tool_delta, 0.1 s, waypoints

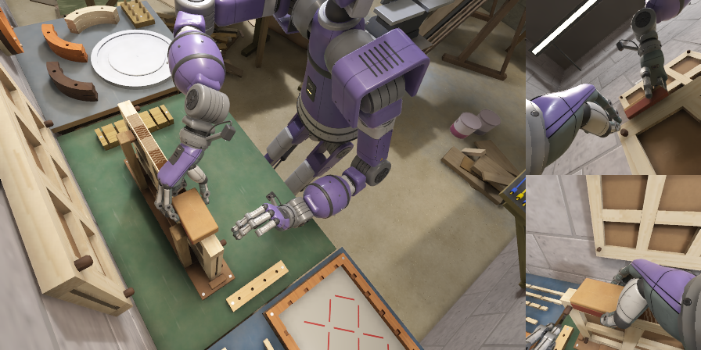R -66 609 264, 30 84 -45, -84 0 -55, 55, tips 15 13 124, 23 83 125, 6 83 125, -10 43 56. L 45 648 224, -82 2 -58, 2 100 1, 0, tips 16 -44 124, 24 -53 125, 6 -50 125, -10 -41 60. Base. Camera 927, 13 85 50, 99 -15 0

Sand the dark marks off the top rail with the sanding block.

R483500495502500495485t503547483i499473495m499474493r500500500 L500500500500500500501t499497499i499502499m500501500r500500500 B501500500
